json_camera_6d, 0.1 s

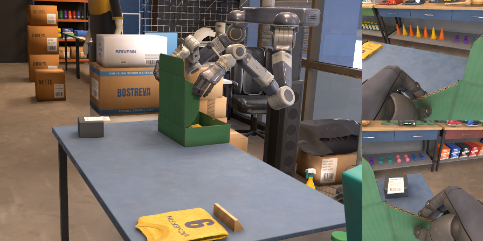R -100 -205 2263, -18 94 -30, -97 -12 19, 0, tips 15 39 124, 21 52 124, 4 53 125, -12 52 122, -28 51 109. L 61 -122 1940, -52 76 38, 43 -15 89, 0, tips 15 -39 124, 22 -51 126, 4 -54 125, -13 -53 121, -27 -49 109. Base. Camera 1385, 3 -97 -23
{"right": {"position": [-0.100, -0.205, 2.263], "rotation": [-0.142, -0.326, -0.935, -0.974, -0.122, 0.190], "gripper": 0.000, "thumb": [0.015, 0.039, 0.124], "index": [0.021, 0.052, 0.124], "middle": [0.004, 0.053, 0.125], "ring": [-0.012, 0.052, 0.122], "little": [-0.028, 0.051, 0.109]}, "left": {"position": [0.061, -0.122, 1.940], "rotation": [-0.737, -0.628, 0.249, 0.431, -0.153, 0.889], "gripper": 0.000, "thumb": [0.015, -0.039, 0.124], "index": [0.022, -0.051, 0.126], "middle": [0.004, -0.054, 0.125], "ring": [-0.013, -0.053, 0.121], "little": [-0.027, -0.049, 0.109]}, "base": [0.000, 0.000, 0.000]}

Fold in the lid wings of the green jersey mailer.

{"right": {"position": [-0.101, -0.203, 2.261], "rotation": [-0.217, -0.336, -0.916, -0.952, -0.134, 0.274], "gripper": 0.000, "thumb": [0.016, 0.053, 0.119], "index": [0.020, 0.045, 0.122], "middle": [0.004, 0.048, 0.123], "ring": [-0.012, 0.049, 0.121], "little": [-0.028, 0.051, 0.109]}, "left": {"position": [0.056, -0.121, 1.944], "rotation": [-0.766, -0.613, 0.194, 0.368, -0.171, 0.914], "gripper": 0.000, "thumb": [0.017, -0.056, 0.117], "index": [0.020, -0.040, 0.121], "middle": [0.004, -0.050, 0.123], "ring": [-0.012, -0.051, 0.120], "little": [-0.027, -0.050, 0.109]}, "base": [0.000, 0.000, 0.000]}
